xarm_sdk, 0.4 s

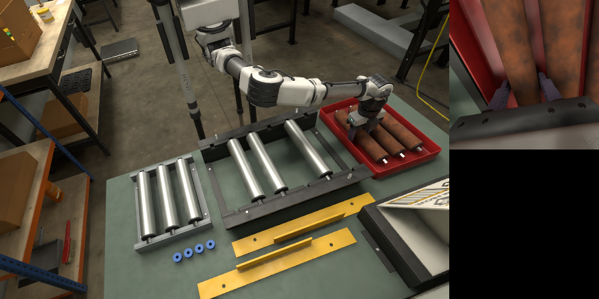R 644 396 23, -1 0 -100, -1 100 0, 56. Base. Camera 1137 -170 768, -65 8 -76, 28 95 -15
arm.set_servo_cartesian([644.3, 396.1, 22.7, 179.9, -0.3, -179.6])
arm.set_gripper_position(436)
base.move(0.0, 0.0, 0.0)

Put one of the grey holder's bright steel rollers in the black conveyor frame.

arm.set_servo_cartesian([644.6, 390.0, 86.5, 179.8, -0.3, -179.6])
arm.set_gripper_position(497)
